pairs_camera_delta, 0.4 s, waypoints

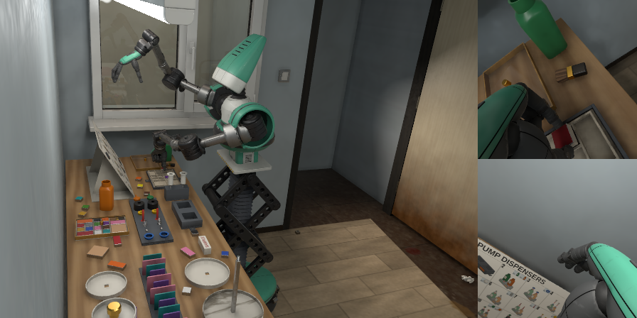R -511 -364 1947, -8 93 36, -94 4 -33, 96, tips 15 -12 123, 21 106 124, 4 106 125, -13 107 122, -28 104 102. L -404 44 2269, 7 96 26, 36 22 -91, 14, tips 16 -25 125, 15 -63 126, 7 -45 62, -10 -43 56, -22 -42 51. Base. Camera 933, 9 -93 -36

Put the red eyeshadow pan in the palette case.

R: position x=+0 y=+0 z=+0 rotation rx=+0.0 ry=-0.5 rz=-0.1 thumb thumb_x=+0 thumb_y=+0 thumb_z=+0 | L: position x=-4 y=+1 z=+2 rotation rx=+0.1 ry=-0.2 rz=-0.1 grip=-14 thumb thumb_x=+1 thumb_y=-13 thumb_z=-3 index index_x=+2 index_y=+13 index_z=-4 middle middle_x=+0 middle_y=+0 middle_z=+1 ring ring_x=+0 ring_y=+0 ring_z=+0 little little_x=+0 little_y=+0 little_z=+0
